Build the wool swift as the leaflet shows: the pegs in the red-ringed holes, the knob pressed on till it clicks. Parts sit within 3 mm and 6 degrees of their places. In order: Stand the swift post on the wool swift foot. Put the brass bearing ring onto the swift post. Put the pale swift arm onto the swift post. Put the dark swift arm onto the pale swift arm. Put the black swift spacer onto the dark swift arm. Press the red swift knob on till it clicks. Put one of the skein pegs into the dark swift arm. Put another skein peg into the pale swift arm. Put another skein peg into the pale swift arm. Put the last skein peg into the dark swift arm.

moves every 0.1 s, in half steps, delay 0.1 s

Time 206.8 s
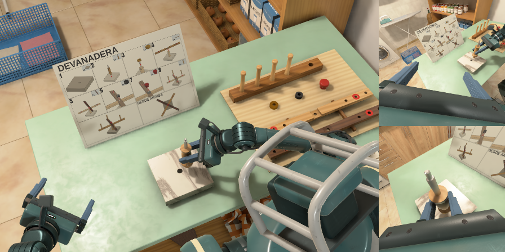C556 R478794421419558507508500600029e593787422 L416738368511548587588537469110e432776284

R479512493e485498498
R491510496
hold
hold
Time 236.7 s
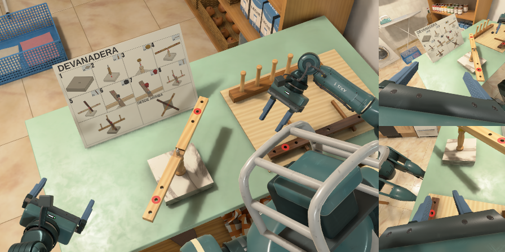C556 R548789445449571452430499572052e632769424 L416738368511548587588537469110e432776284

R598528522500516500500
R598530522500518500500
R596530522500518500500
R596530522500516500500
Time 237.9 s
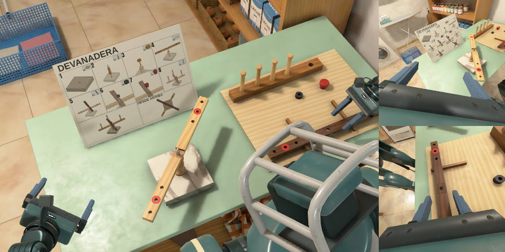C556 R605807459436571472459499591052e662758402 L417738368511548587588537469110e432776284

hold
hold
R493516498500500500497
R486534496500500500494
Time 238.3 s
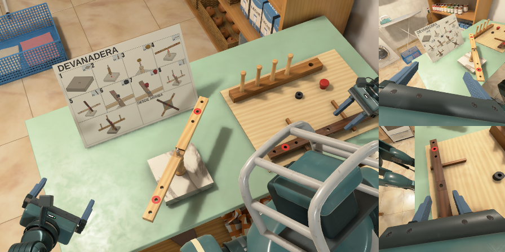C556 R606808459436571472460499592051e662758402 L417738368511548587588537469110e432776284

R484542494
R488536495
R493522498
R498508499
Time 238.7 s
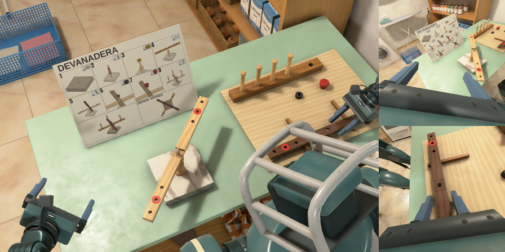C556 R603816458436571472460499592046e661761403 L417738368511548587588537469110e432776284

hold
R500500500500500500460
R500500500498500501460
R500500500500500500460
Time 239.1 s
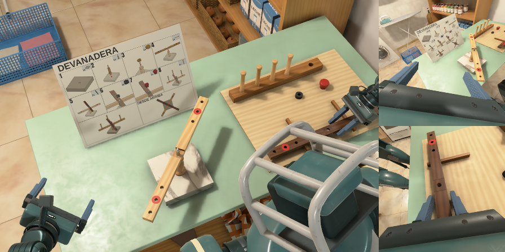C556 R603816458436571472460499592036e661761403 L417738368511548587588537469110e432776284

hold
hold
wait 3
R500494500
R500484500
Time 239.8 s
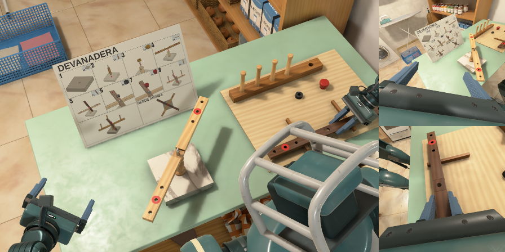C556 R603816458435571472460500592030e661761403 L417738368511548587588537469110e432776284

R498468501
R489454499498502501500
R464442498498506501500
R438434495500510500500
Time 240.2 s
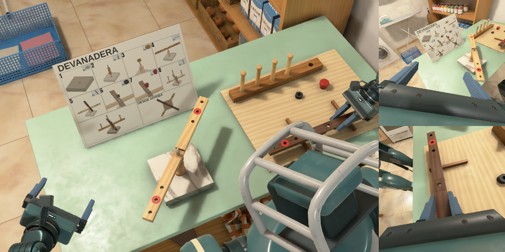C556 R601809458436571473461500592030e662759402 L417738368511548587588537469110e432776284

R423434493501514502500
R417436493501516502500
R415438493499514502500
R412438492499514502500
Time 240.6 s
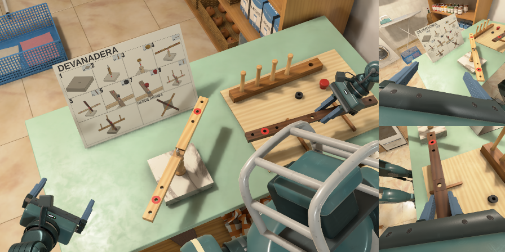C556 R584795456433572480471500596030e662756403 L417738368511548587588537469110e432776284

R414440491501516502500
R414440491501516502500
R412444490501516502500
R409450487498518501500
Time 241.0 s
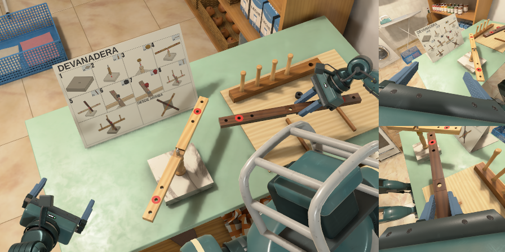C556 R565781454431571488482500598030e657759408 L417738368511548587588537469110e432776284

R407458481498518501500
R406464477501518502500
R402470472501520502500
R404478469501520502500
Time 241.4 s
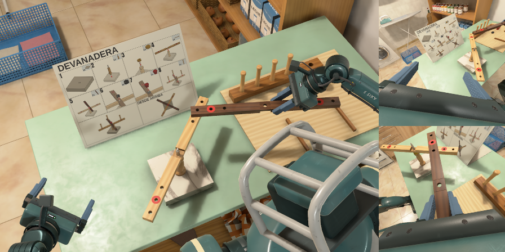C556 R545772449430571498496500600030e647762417 L417738368511548587588537469110e432776284

R405486465501520502500
R404492463499520502500
R405500461498520501500
R407506458500520500500
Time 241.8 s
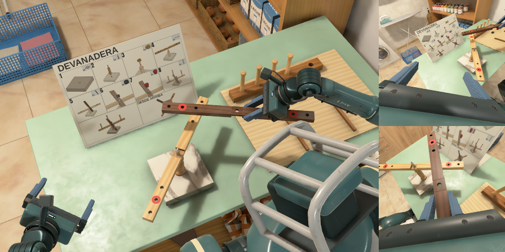C556 R524770441430571508512500599030e632764426 L417738368511548587588537469110e432776284

R408512454501520502500
R413516452501520502500
R416520455500520500500
R421520458500518500500
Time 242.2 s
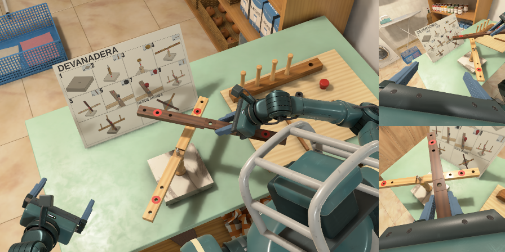C556 R504773431432571519527500596030e611766432 L417738368511548587588537469110e432776284

R438516466501512502500
R460512476501508502500
R482506488
hold
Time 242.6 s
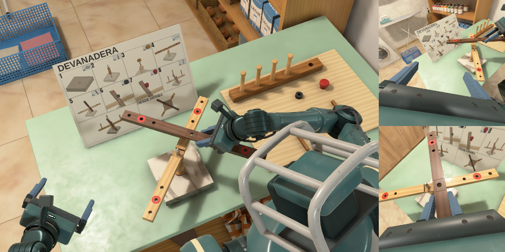C556 R493776424434571525536500593030e595768432 L416738368511548587588537469110e432776284

R500500500500500500500
hold
R498500499
R489500491
R479502483
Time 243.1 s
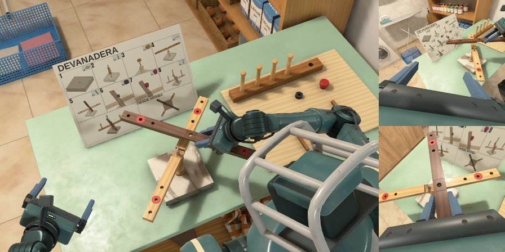C556 R492776424434571525536500593030e594769432 L417738368511548587588537469110e432776284

R468504476
R461506472
R466512474
R479518483
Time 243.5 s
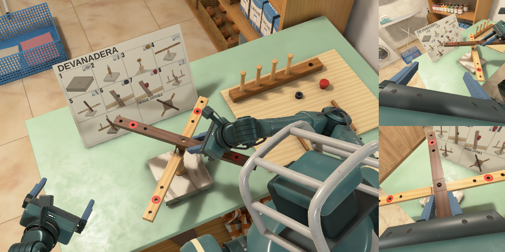C556 R486777419434571525536500593030e586769431 L417738368511548587588537469110e432776284

R490518493
R497516497
R499514498
R502512499
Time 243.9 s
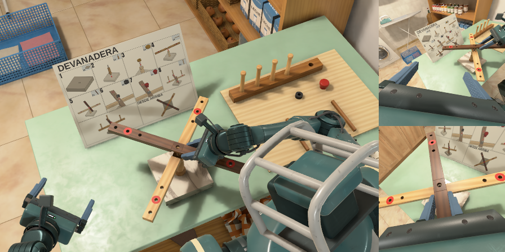C556 R483781417434571525536500593030e584771429 L417738368511548587588537469110e432776284

hold
hold
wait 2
R498500501
R498502501
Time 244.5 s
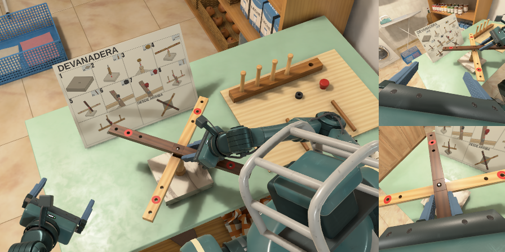C556 R483783417434571525536500593030e584772429 L416738368511548587588537469110e432776284

R498506501
R500508500
R500510500
R500510500
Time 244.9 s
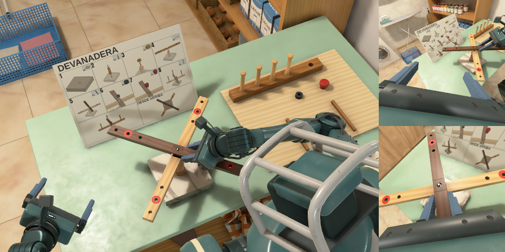C556 R482784417434571525536500593030e585772429 L416738368511548587588537469110e432776284

R500508500
R500508500
R500508500
R500510500
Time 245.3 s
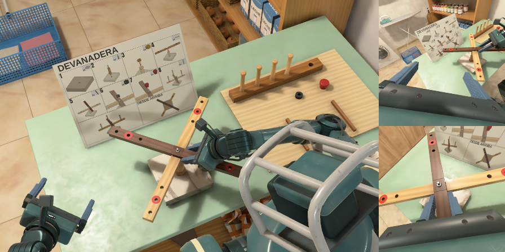C556 R482786417434571525536500593030e585773428 L416738368511548587588537469110e432776284

R500510500
R500510500
R500508500
R500506500
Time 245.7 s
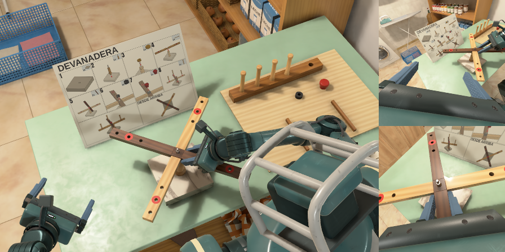C556 R482789417434571525536500593030e586775428 L416738368511548587588537469110e432776284

hold
hold
R500502500499500498513
hold
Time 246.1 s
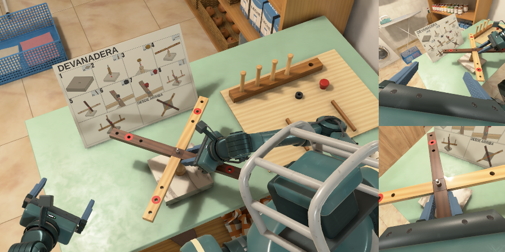C556 R482789417434571525536500593030e586775428 L417738368511548587588537469110e432776284

R500502500
hold
hold
hold
R506482498
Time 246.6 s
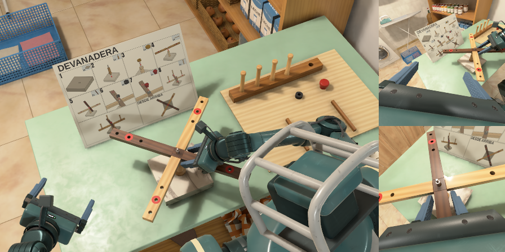C556 R482789417435571525536500593043e586775428 L417738368511548587588537469110e432776284

R514464498
R531452508500504500500
R550450521500508500503
R568472541501512502500
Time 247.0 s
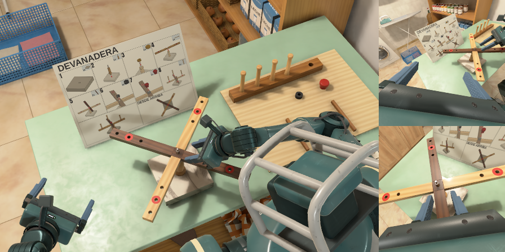C556 R487781418435571526538500593043e587772429 L416738368511548587588537469110e432776284

R579502558501514502500
R581518566500516500500e594500500
R582518568500516500500
R582520568500516500500
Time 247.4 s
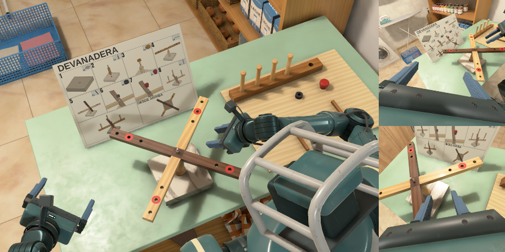C556 R504781431438571534548500588046e604771431 L417738368511548587588537469110e432776284

R582520568500518500503
R581522566500518500500
R581524566502516501500
R581526566502516501500
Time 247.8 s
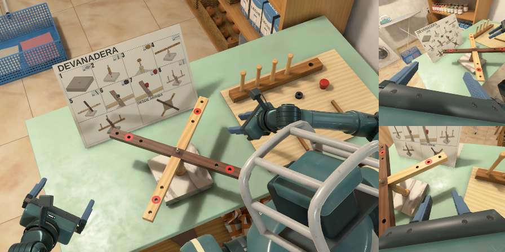C556 R522786446442570541558501581049e623771427 L416738368511548587588537469110e432776284

R581526566500518500500
R581528566500516500500
R581530566500516500500
R579532565500516500500
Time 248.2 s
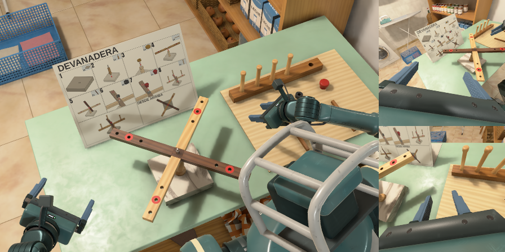C556 R539792461447570548568501573049e640769420 L416738368511548587588537469110e432776284

R579534565502516501500e546482470
R581534564502518501500e542478473
R580534562500516500500
R579536565500516500500
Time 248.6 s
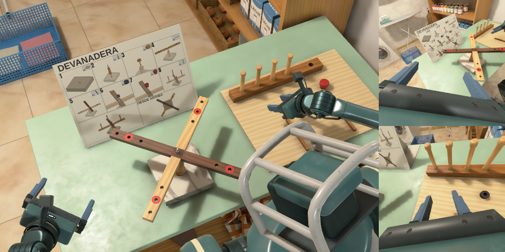C556 R556800475453569555577501564049e650765414 L417738368511548587588537469110e432776284

R578536563501516502500
R576536561501516502500
R572534556502514499500
R554526543502512499500
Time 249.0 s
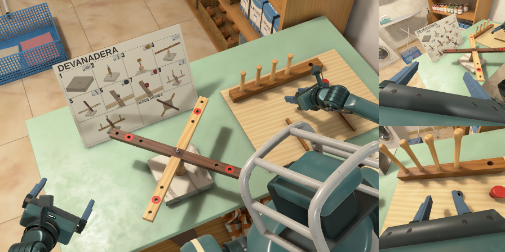C556 R573808489459569560583501555049e655763410 L417738368511548587588537469110e432776284

R538518531500508500500
R519508515500504500500
hold
hold
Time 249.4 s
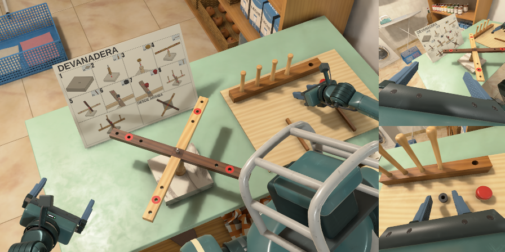C556 R580811494462569562586501551049e656763409 L417738368511548587588537469110e432776284

hold
R497512505
R495526510500500500495
R493532512
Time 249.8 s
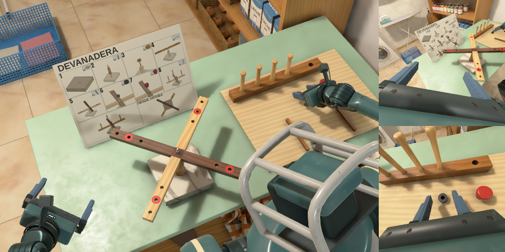C556 R580813495462569562586501551049e655764409 L417738368511548587588537469110e432776284

R493528510
R495518505
hold
hold
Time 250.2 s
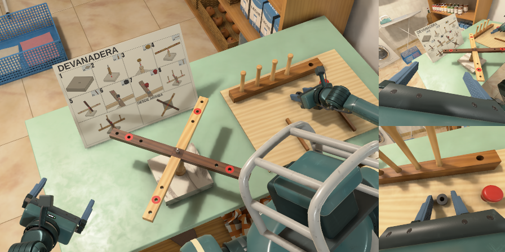C556 R578818497462569562586501551044e653767410 L416738368511548587588537469110e432776284

R500498500500500500460
R500500500500500500460
R500500500500500500465
hold
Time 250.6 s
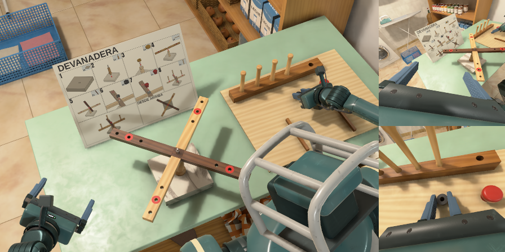C556 R578818497462569562586501551025e653767410 L417738368511548587588537469110e432776284

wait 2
R500492500
R498484501
R495470497
R489460491500498500500
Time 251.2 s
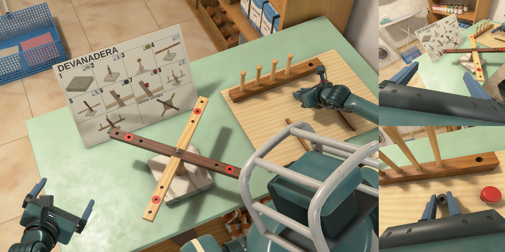C556 R578816497462569562586501551025e653766410 L417738368511548587588537469110e432776284

R465454473501490502500
R439456453501482502500e500486506
R425464440500476500500
R417468436500474500500
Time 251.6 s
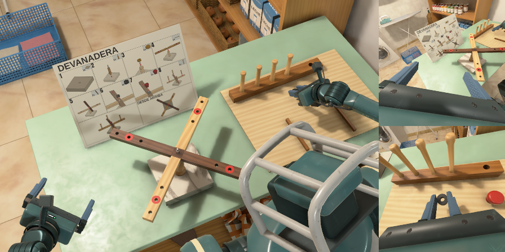C556 R571807491458568560582501557025e653764411 L417738368511548587588537469110e432776284

R415470435500474500500
R417470434500476500500
R416470432500476500500
R417470434500474500500
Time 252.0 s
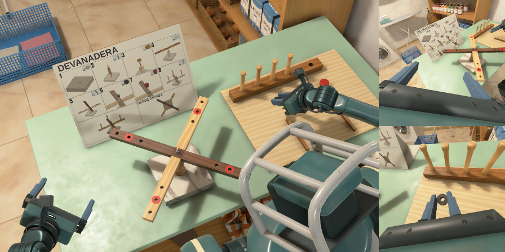C556 R553800477447568551570501571025e650765414 L417738368511548587588537469110e432776284

R417470434498474501500e462506527
R419470434498476501500e456504529
R419470434500476500500
R417470434500474500500
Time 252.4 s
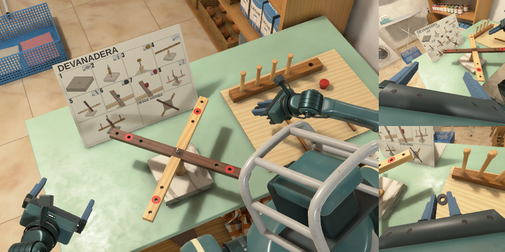C556 R536793462439568540556501583025e641767420 L417738368511548587588537469110e432776284

R417468434500474500500
R418468432501474502500
R419470434501476502500
R419470434500476500500
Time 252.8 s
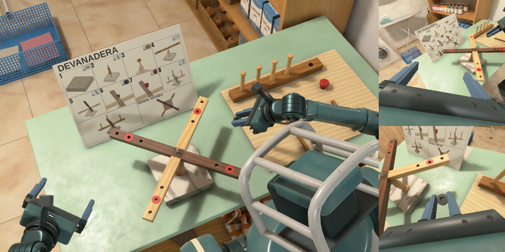C556 R518786447432568528539501592025e628769426 L416738368511548587588537469110e432776284

R419470436500476500500e422490526
R421470433500476500500
R424470437498476501500
R429470441498478501500
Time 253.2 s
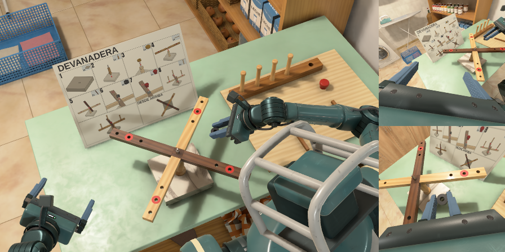C556 R500779432428568515521500598025e611768431 L417738368511548587588537469110e432776284

R445478453501482502500
R462486469501488502500
R480492483
R495498495500498500500
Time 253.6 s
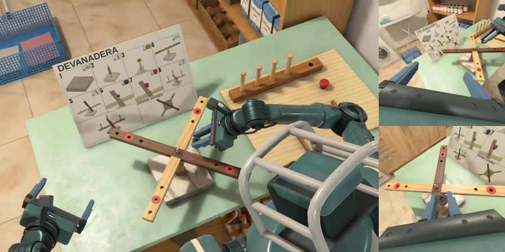C556 R488775422426567505508501600025e597766433 L416738368511548587588537469110e432776284

hold
hold
R487500499
R472500498
